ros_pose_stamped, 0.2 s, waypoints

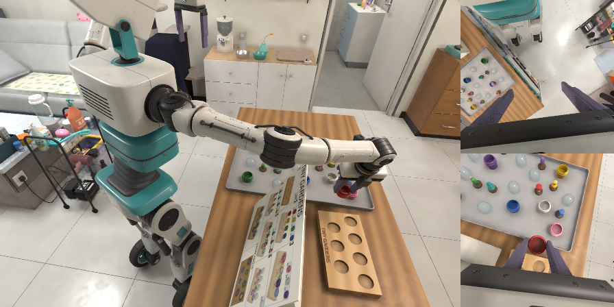R 394 -673 108, 27 21 -94, 60 -80 0, 47. L 431 88 468, 0 0 -100, 0 100 0, 128. Base. Camera -345 -760 781, 60 50 -63, 64 -77 0
right_pose: {position: {x: 0.3943, y: -0.6726, z: 0.1076}, orientation: {x: -0.934, y: -0.313, z: -0.165, w: 0.057}}
right_gripper: {position: 0.0471}
left_pose: {position: {x: 0.4315, y: 0.0885, z: 0.4677}, orientation: {x: 0.000, y: -1.000, z: 0.000, w: 0.000}}
left_gripper: {position: 0.1280}
base: {forward: 0.0000, left: 0.0000, turn_left: 0.000}

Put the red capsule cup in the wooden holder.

right_pose: {position: {x: 0.3622, y: -0.7170, z: 0.1076}, orientation: {x: -0.971, y: -0.169, z: -0.167, w: 0.029}}
right_gripper: {position: 0.0362}
left_pose: {position: {x: 0.4311, y: 0.0892, z: 0.4680}, orientation: {x: 0.000, y: -1.000, z: 0.000, w: 0.000}}
